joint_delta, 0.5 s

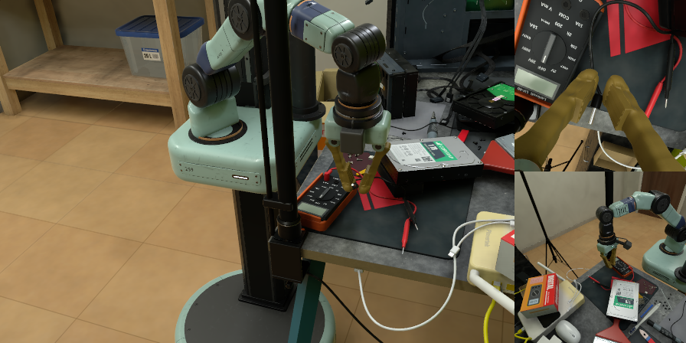R joints -62 38 64 5 82 59, 205 315 68, -11 -2 -99, -4 100 -1, 7. Torso joints 538. Camera 908 479 541, -77 -36 -53, -38 92 -8

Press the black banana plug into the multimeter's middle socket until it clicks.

R508647346471494421499
